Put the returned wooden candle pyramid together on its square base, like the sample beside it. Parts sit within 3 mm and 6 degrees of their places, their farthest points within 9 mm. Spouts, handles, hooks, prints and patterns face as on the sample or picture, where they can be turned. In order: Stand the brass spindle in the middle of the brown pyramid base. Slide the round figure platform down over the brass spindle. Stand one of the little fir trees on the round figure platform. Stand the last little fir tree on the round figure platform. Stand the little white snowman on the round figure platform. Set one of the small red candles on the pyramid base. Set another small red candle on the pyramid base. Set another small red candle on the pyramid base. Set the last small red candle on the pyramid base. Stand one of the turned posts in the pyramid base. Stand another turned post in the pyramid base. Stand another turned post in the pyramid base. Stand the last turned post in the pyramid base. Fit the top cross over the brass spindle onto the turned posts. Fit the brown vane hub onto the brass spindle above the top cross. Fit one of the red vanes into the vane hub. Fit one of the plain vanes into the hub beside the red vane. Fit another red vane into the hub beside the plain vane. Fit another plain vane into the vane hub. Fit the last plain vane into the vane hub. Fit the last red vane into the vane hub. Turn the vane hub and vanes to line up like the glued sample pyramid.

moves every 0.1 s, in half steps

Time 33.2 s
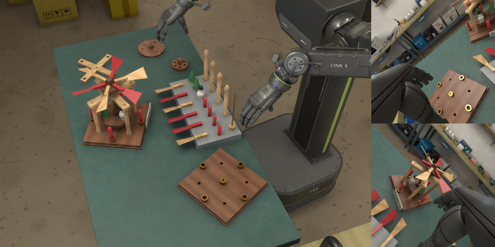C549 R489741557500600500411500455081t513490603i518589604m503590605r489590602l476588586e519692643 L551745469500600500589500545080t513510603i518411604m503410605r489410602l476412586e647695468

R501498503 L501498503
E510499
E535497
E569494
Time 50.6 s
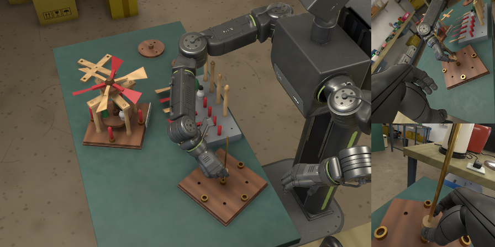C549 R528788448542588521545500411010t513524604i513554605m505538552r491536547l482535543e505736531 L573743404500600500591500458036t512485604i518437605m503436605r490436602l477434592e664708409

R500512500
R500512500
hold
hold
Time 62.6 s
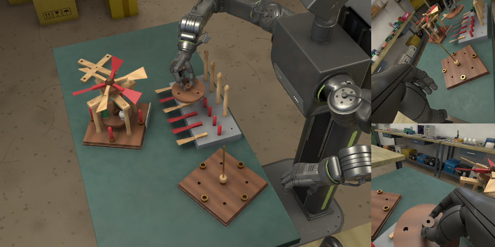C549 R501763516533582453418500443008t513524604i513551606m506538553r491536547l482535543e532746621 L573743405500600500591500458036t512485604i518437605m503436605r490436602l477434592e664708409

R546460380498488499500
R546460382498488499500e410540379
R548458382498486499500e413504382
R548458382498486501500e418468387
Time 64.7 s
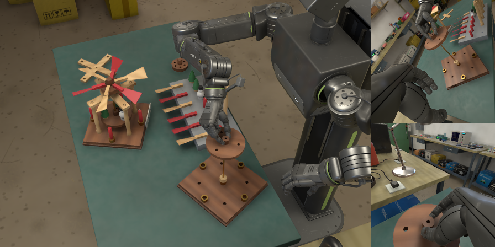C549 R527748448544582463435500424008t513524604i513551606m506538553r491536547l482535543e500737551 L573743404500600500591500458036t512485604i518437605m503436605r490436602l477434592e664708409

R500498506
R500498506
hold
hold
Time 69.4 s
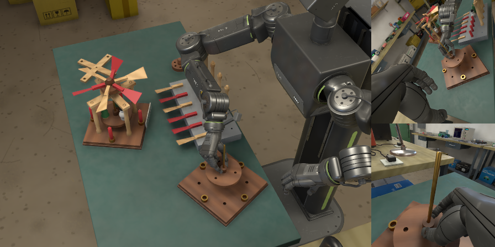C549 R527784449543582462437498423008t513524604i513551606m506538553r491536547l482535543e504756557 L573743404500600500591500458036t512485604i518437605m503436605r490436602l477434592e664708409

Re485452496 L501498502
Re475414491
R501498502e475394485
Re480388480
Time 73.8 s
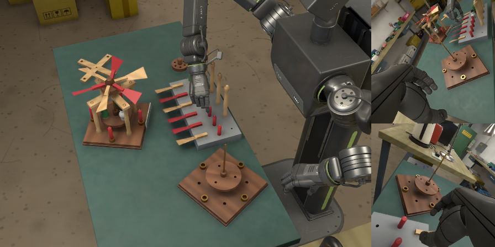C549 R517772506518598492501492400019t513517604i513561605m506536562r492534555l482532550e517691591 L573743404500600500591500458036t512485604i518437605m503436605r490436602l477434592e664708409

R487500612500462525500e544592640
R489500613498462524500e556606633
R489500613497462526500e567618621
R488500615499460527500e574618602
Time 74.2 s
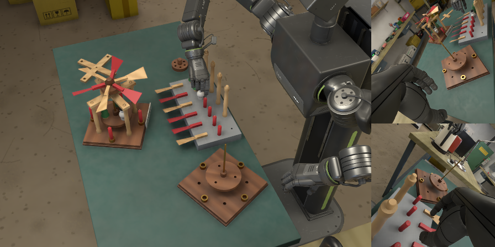C549 R514772523507599493521491403019t513517604i513561605m506536562r492534555l482532550e526708615 L573743404500600500591500458036t512485604i518437605m503436605r490436602l477434592e664708409

R486500614499462527500e581610586
R486500614500462525500e581592569
R487502610500462525500
R491508605500460525500
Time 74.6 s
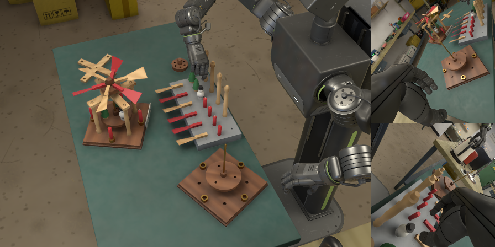C549 R511773544491599491546496411019t513517604i513561605m506536562r492534555l482532550e540726628 L573743405500600500591500458036t512485604i518437605m503436605r490436602l477434592e664708409

R492528585496462524500
R495550559494462521500e539526518
R498558531493468517500e516508508
R501552513495476511500e503498503
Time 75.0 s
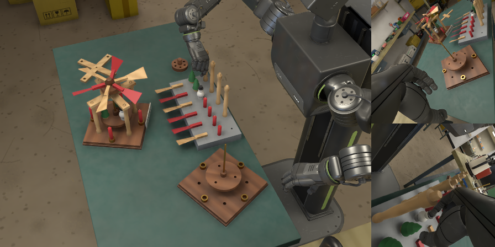C549 R510781554482597485563500423019t513517604i513561605m506536562r492534555l482532550e549732632 L573743405500600500591500458036t512485604i518437605m503436605r490436602l477434592e664707409

R501534504496486507500e499498502
hold
R502504501
hold
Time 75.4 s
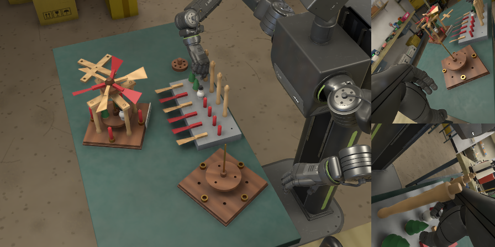C549 R510784554480597483566500425019t513517604i513561605m506536562r492534555l482532550e549732632 L573743404500600500591500458036t512485604i518437605m503436605r490436602l477434592e664708409

hold
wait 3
R501500498
hold
hold
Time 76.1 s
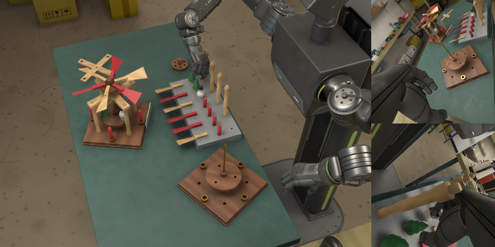C549 R510784554480597483566500425019t513517604i513561605m506536562r492534555l482532550e548732632 L573743405500600500591500458036t512485604i518437605m503436605r490436602l477434592e664708409

hold
R499514498
R497528495t500502500i499499500
R496538493t500505500i499497500
R494536492
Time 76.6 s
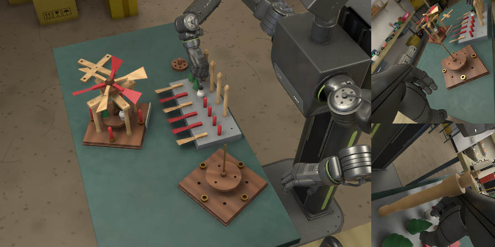C549 R509788553480597483567500425017t513519604i512561605m506536562r492534555l482532550e546731631 L573743405500600500591500458036t512485604i518437605m503436605r490436602l477434592e664708409

R497524495t500504500i500496500
Rt500504500i500496500
Ri500496500
Rt500503500i500496500
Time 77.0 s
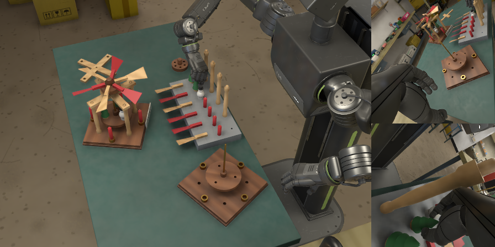C549 R508791552480597483566500425010t513524604i512556605m506536562r492534555l482532550e545731630 L573743404500600500591500458036t512485604i518437605m503436605r490436602l477434592e664708409

Rt500503500i501496500
Rt500504500i501496500
Rt500504500i501496500
R500496500t500499500i500499500
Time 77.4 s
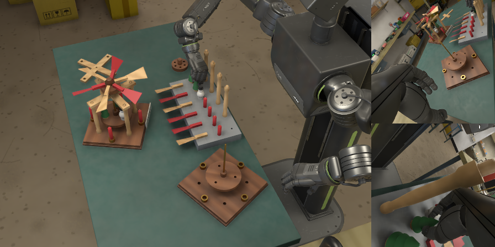C549 R508791552480597483566500425005t513527605i513553605m506536562r492534555l482532550e545731630 L573743404500600500591500458036t512485604i518437605m503436605r490436602l477434592e664708409

R500480500t500504499i500496499m500500499
R500458500t501509497i501492497m500500497r500500498l501500498
R502434501500502500500
R502416501i501492498m500500497r500500497
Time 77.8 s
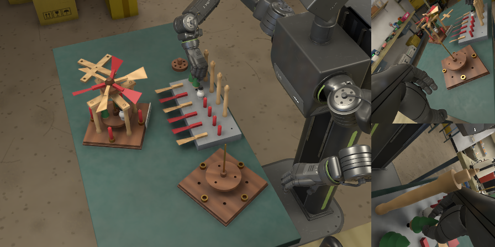C549 R508785552480597483566500425003t513528604i513551605m506536560r492534554l482532549e546731631 L573743405500600500591500458036t512485604i518437605m503436605r490436602l477434592e664708409

R502396501500504500500m500500497l501500498
R503382497501506498500r500500498
R507378481501508498500m500500497r500500498l501500498
R513384458498508499500
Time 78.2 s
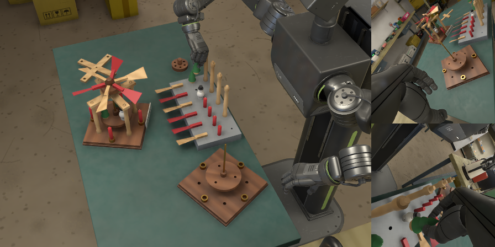C549 R509766551480597484564500423003t513528604i513552605m506536557r492534551l483532547e547729631 L573743405500600500591500458036t512485604i518437605m503436605r490436602l477434592e664708409

R521412427498508499500m500500497r500500498l500500498
R529442400498508499500
R536472381501508498500r500500498
R538488373498508499500t500508498m500501499r500501498l500501499e417438437
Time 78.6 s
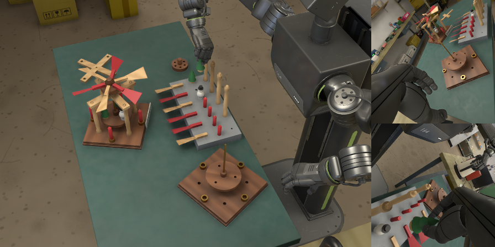C549 R513754536479597485560500420003t513528604i513552605m506536554r492533549l482532545e536722626 L573743405500600500591500458036t512485604i518437605m503436605r490436602l477434592e664708409

R538498371498506499500
R538500371496506499500
R538502371498506499500
R540500372498506499500e424432387
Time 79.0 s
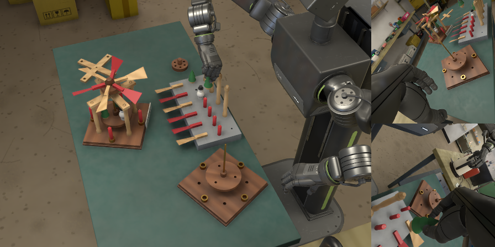C549 R519753514479597486556500417004t513528604i513552605m506537553r492534548l482533544e521711611 L573743404500600500591500458036t512485604i518437605m503436605r490436602l477434592e664708409

R540500372496506501500e436432375
R540500372496506501500e448430368
R540502374496508501500
R538506373498508499500
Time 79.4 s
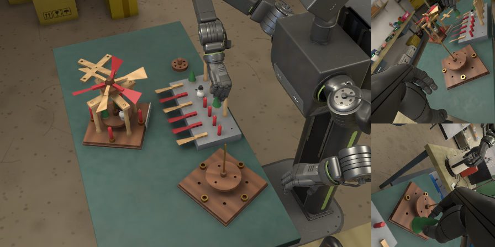C549 R525754492478597487553500415004t512528604i513552605m506537553r492534548l482533544e511698589 L573743404500600500591500458036t512485604i518437605m503436605r490436602l477434592e664708409

R537516375498508499500
R539526376496506499500e511430342
R540542380496506499500e559392323
R536552386496506501500e596384310
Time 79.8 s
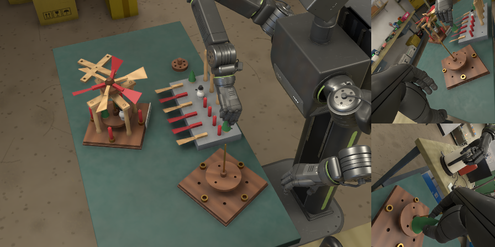C549 R531757473479597487550500413004t512528604i513552605m506537553r492534548l482533544e512686561 L573743404500600500591500458036t512485604i518437605m503436605r490436602l477434592e664708409

R531562392498508501500e609412307
R525568399498508501500
R518568416498506501500
R514566438
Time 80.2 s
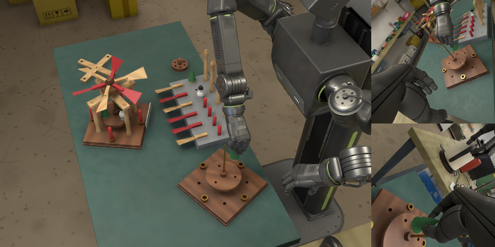C549 R537769452478597488546500411004t512528604i513552605m506537553r492534548l482533544e528676531 L573743404500600500591500458036t512485604i518437605m503436605r490436602l477434592e664707409

R510558463497502503500e542518418
R505548483e529518444
R502530494498502501500
hold
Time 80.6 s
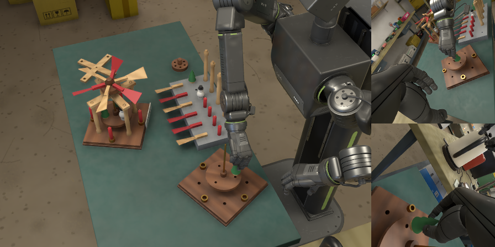C549 R538778447477597488545499411004t512528604i513552605m506537553r492534548l482533544e533679520 L573743404500600500591500458036t512485604i518437605m503436605r490436602l477434592e664708409

hold
R501500502
hold
hold
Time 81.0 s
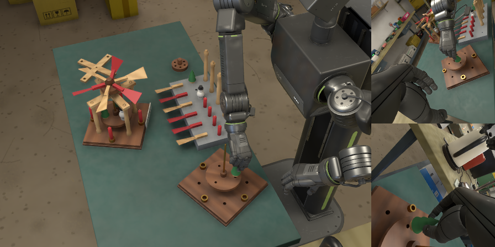C549 R538779447478597487545499411004t512528604i513552605m506537553r492534548l482533544e533679520 L573743404500600500591500458036t512485604i518437605m503436605r490436602l477434592e664708409

Re493504502
Re486508505
hold
Re484510506
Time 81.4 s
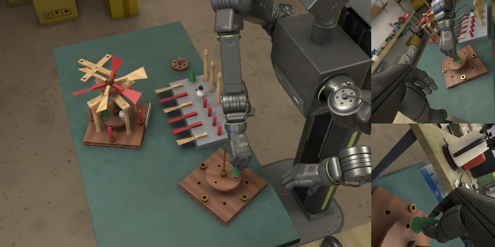C549 R538779447477597487545499411004t512528604i513552605m506537553r492534548l482533544e532680520 L573743404500600500591500458036t512485604i518437605m503436605r490436602l477434592e664708409

hold
Re484510506
hold
Re484510506
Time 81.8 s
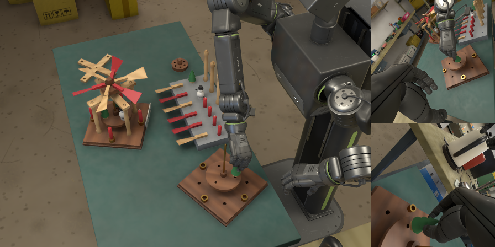C549 R538779447478597487545499411004t512528604i513552605m506537553r492534548l482533544e530681521 L573743404500600500591500458036t512485604i518437605m503436605r490436602l477434592e664708409

hold
Re483512508
hold
Re479516509
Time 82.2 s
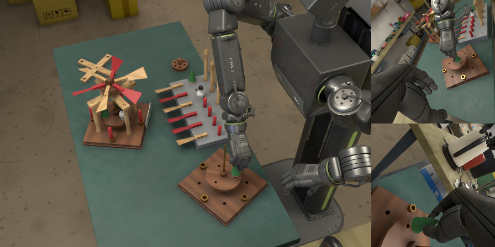C549 R538779447478597487545499411004t512528604i513552605m506537553r492534548l482533544e527682523 L573743404500600500591500458036t512485604i518437605m503436605r490436602l477434592e664708409

Re474520512
Re462530519
Re452542525
R501504504498500499500
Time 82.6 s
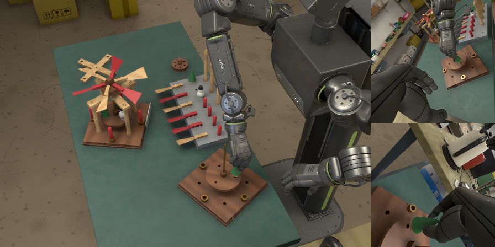C549 R538779447478597487544499410004t512528604i513552605m506537553r492534548l482533544e521687526 L573743404500600500591500458036t512485604i518437605m503436605r490436602l477434592e664708409

R500508506494500498500t502507498i501492497m500500499r500501499l500501499
R500510506492500498500
R500510506
R503510505496500501500
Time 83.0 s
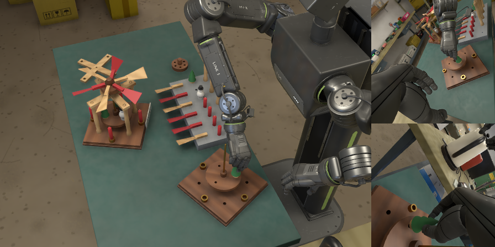C549 R538780447479596484544495411004t514528604i513551605m506537553r492535547l482534543e514695530 L573743404500600500591500458036t512485604i518437605m503436605r490436602l477434592e664708409

R506508502499500504500
R508506500502500509500
R509506498503500511500
R511506499503500511500e504506485
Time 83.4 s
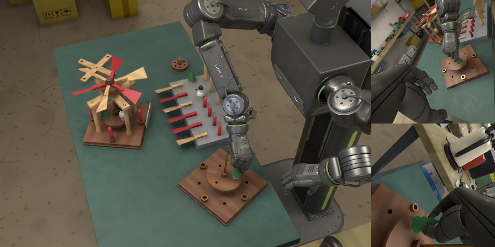C549 R539782447474595485545498410004t514528604i513551605m506537553r492535547l482534543e513697529 L573743404500600500591500458036t512485604i518437605m503436605r490436602l477434592e664708409

R509506498503500511500e499512489
Re500510492
R504502501
hold
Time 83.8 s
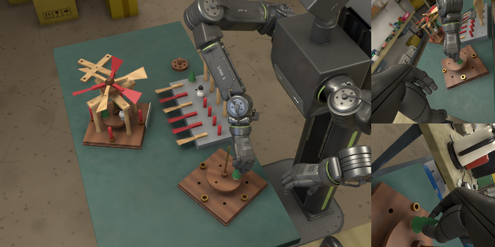C549 R539782446470594486545501410004t513528604i513551605m506537553r492535547l482534543e513698528 L573743404500600500591500458036t512485604i518437605m503436605r490436602l477434592e664708409

Rt500508498r499501499l500501500
hold
hold
hold
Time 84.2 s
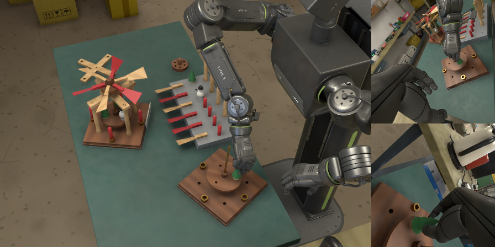C549 R539782446470594486545501410004t513528604i513551605m506537553r491536547l482535543e513699528 L573743404500600500591500458036t512485604i518437605m503436605r490436602l477434592e664708409

R501500504
hold
hold
hold
R499506502504500499500t501510497i502490497
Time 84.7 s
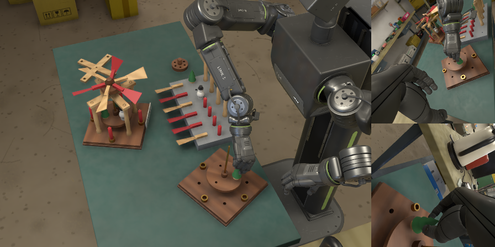C549 R539782447470594486545501410004t513528604i513551605m506537553r491536547l482535543e513699528 L573743404500600500591500458036t512485604i518437605m503436605r490436602l477434592e664708409

R498510499507500498500t502517494i503483494m500500501r500500501e508498486
R499514498507500498500t502521491i504479491e504506486
R498514499505500497500t502522491e496516493
Rm500501500e495516497
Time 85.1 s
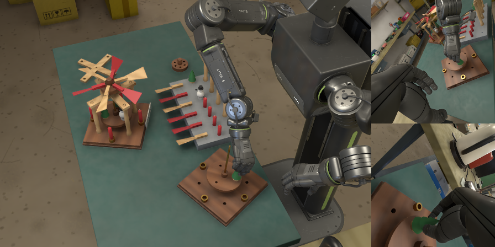C549 R539784446471595489545503411002t512529604i513551605m506537553r491536547l482535543e514699526 L573743404500600500591500458036t512485604i518437605m503436605r490436602l477434592e664708409

Ri504479491r500500499
R499508502
hold
hold
R499506502e496510499
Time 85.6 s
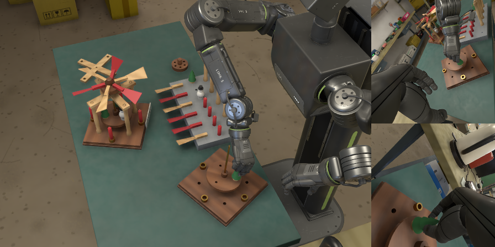C549 R539784446472595490545504411003t512529604i513551605m506538553r491536547l482535543e513699527 L573743404500600500591500458036t512485604i518437605m503436605r490436602l477434592e664708409

R499502502t503516494i503484494e493514502
Rt501506498i501494498e491518504
R501500502t500499500i500501500e491518504
Rt500499500i500501500e493514502
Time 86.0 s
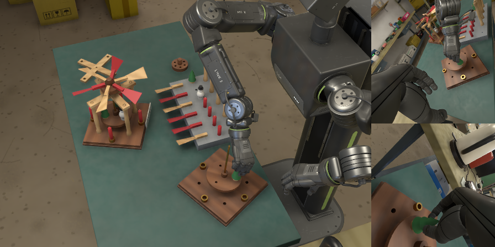C549 R539784446472595490545504411005t512528604i513552605m506538553r491536547l482535543e512701528 L573743404500600500591500458036t512485604i518437605m503436605r490436602l477434592e664708409

R503498503t500498500i500502500
R507480504t500498500i500502500e499498504
R519462505t500498500i500502500e502484507
R549458503t500492500i499508500m500499503r500500502l500498502e503496497
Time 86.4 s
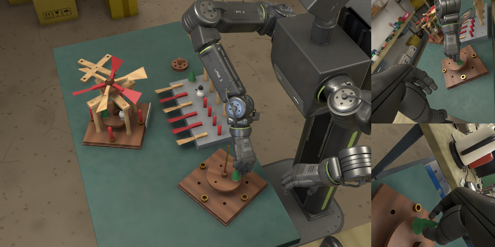C549 R540781446472596490545504411008t512525604i513554605m506538553r491536547l482535543e511701529 L573743404500600500591500458036t512485604i518437605m503436605r490436602l477434592e664708409

R578466502500500500500t501492500i500507500m500498506r500499503l500499502e498526485
R581478521502506494500m499498506r500498506l501498505e487544493
R559482549503512488500m499500505l500500503e478534519
R511484582505516483500m500500504r500500503l500500502
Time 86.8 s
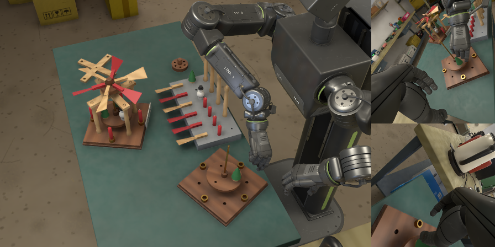C549 R553777449474596492542504409018t512518604i513561605m505536559r491534552l482533547e510706528 L573743404500600500591500458036t512485604i518437605m503436605r490436602l477434592e664708409

R472486604503518480500r500500502l500500501
R445486616504520478500m500500502r500500502l500500501
R435486619506522477500l500500501
R433484619506522477500r500500502l500500501e486492656
